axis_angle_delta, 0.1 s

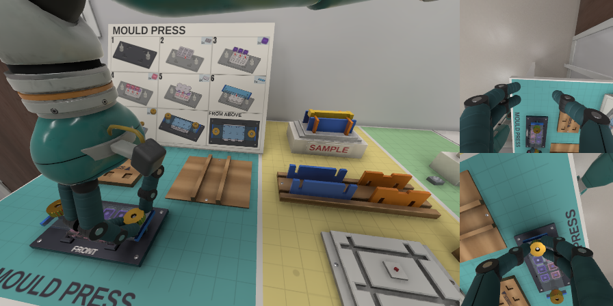R 360 78 45, 0 0 -100, -81 59 0, 15, tips 0 -17 145, 12 15 146, -12 16 146. L 451 367 139, 0 0 -100, 94 -35 0, 50, tips 0 34 146, 12 -33 146, -12 -32 146. Base. Head -12 34. Camera 195 -18 241, 81 -17 -57, -20 -98 0

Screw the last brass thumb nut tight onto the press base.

right position: 0.0 0.0 0.1; rotation: 0.00 0.00 -1.00 29.7; gripper: 0.1; thumb: 0.0 2.1 -1.0; index: 0.0 -1.8 -0.8; middle: 0.0 -1.8 -0.8
left position: 0.0 0.0 0.0; gripper: 5.0; thumb: 0.0 0.0 0.0; index: 0.0 0.0 0.0; middle: 0.0 0.0 0.0
base: 0.0 0.0 0.0
